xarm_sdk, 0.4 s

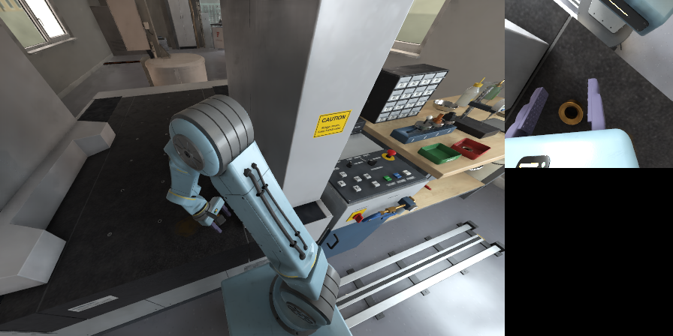R 324 180 54, -33 -38 -87, -75 66 0, 61. Base. Camera 17 158 636, 68 -23 -70, -32 -95 0
arm.set_servo_cartesian([324.4, 180.3, 54.3, -180.0, -29.9, -131.2])
arm.set_gripper_position(716)
base.move(0.0, 0.0, 0.0)

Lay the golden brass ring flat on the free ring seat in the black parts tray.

arm.set_servo_cartesian([341.1, 183.7, 21.2, -180.0, -30.0, -134.6])
